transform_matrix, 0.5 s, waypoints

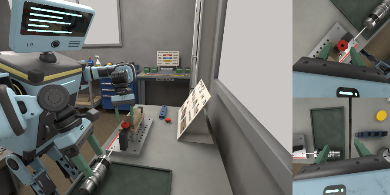R 479 -329 191, 38 6 -92, 18 -98 1, 78. L 451 15 156, 17 -29 -94, -86 -50 0, 58. Base. Camera 714 -667 508, -21 93 -32, 98 21 -2
right matrix: 0.906 0.182 0.382 0.479 0.171 -0.983 0.063 -0.329 0.387 0.008 -0.922 0.191; gripper: 0.078
left matrix: 0.473 -0.864 0.172 0.451 -0.813 -0.503 -0.292 0.015 0.339 -0.002 -0.941 0.156; gripper: 0.058
base: 0.000 0.000 0.000

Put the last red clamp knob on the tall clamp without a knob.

left matrix: 0.651 -0.724 0.229 0.490 -0.682 -0.690 -0.242 0.098 0.334 0.001 -0.943 0.190
